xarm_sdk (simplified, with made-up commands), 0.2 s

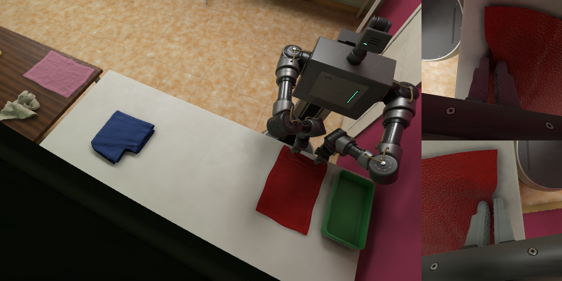R 308 -31 16, 9 0 -100, -100 0 -9, 7. L 313 111 15, 9 -1 -100, 100 0 9, 9. Base. Camera 1048 -227 1272, -41 -20 -89, -45 90 1
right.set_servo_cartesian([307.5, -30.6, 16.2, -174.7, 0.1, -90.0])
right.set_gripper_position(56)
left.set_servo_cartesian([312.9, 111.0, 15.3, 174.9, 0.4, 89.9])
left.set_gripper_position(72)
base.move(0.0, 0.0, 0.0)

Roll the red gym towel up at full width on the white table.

right.set_servo_cartesian([308.8, -30.5, 13.1, -175.7, 0.1, -90.0])
right.set_gripper_position(30)
left.set_servo_cartesian([313.2, 110.9, 13.2, 175.9, -0.1, 89.9])
left.set_gripper_position(34)
